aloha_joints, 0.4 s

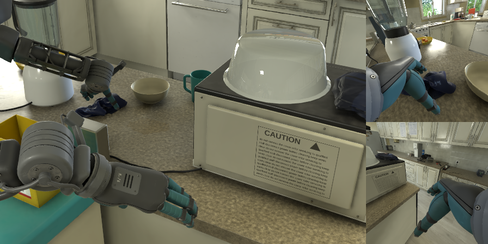R joints 24 25 -31 101 46 -58 24, 559 -50 1182, -6 49 -87, 95 30 10, 96, tips 15 -12 123, 21 106 124, 4 106 125, -13 107 122. L joints -48 -7 33 111 -25 -84 151, -32 542 958, 3 44 -90, 97 -22 -8, 96, tips 15 12 123, 21 -105 124, 4 -107 125, -13 -107 121. Torso joints 723. Camera 903 -564 1699, -43 75 -50, 87 50 0
[-0.841, -0.123, 0.575, 1.937, -0.443, -1.465, 2.642, 1.00, 0.015, 0.012, 0.123, 0.021, -0.105, 0.124, 0.004, -0.107, 0.125, -0.013, -0.107, 0.121, 0.414, 0.435, -0.548, 1.770, 0.798, -1.015, 0.422, 1.00, 0.015, -0.012, 0.123, 0.021, 0.106, 0.124, 0.004, 0.106, 0.125, -0.013, 0.107, 0.122, 0.723]

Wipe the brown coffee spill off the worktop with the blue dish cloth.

[-1.032, -0.022, 0.454, 2.146, -0.404, -1.607, 2.821, 1.00, 0.015, 0.013, 0.123, 0.021, -0.106, 0.125, 0.004, -0.106, 0.125, -0.013, -0.108, 0.121, 0.413, 0.435, -0.548, 1.769, 0.797, -1.013, 0.422, 1.00, 0.015, -0.012, 0.123, 0.021, 0.106, 0.124, 0.004, 0.106, 0.125, -0.013, 0.107, 0.122, 0.723]
